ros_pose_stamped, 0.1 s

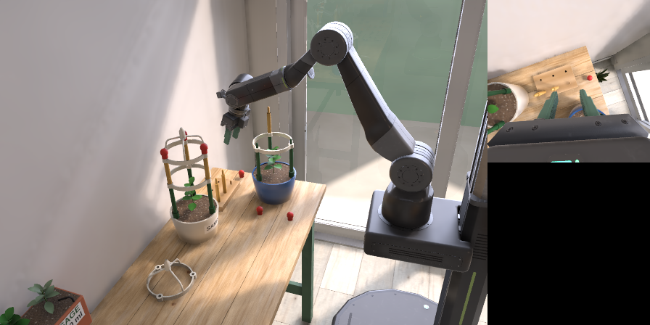R 692 -123 237, 31 -9 -95, -27 -96 0, 42. Base. Camera 110 1185 988, 33 -79 -52, -94 -34 -7
pose: {position: {x: 0.6920, y: -0.1231, z: 0.2372}, orientation: {x: 0.977, y: -0.135, z: 0.163, w: 0.023}}
gripper: {position: 0.0422}
base: {forward: 0.0000, left: 0.0000, turn_left: 0.000}

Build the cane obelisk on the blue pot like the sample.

pose: {position: {x: 0.7068, y: -0.0905, z: 0.2006}, orientation: {x: 0.977, y: -0.130, z: 0.170, w: 0.022}}
base: {forward: 0.0000, left: -0.0001, turn_left: 0.000}
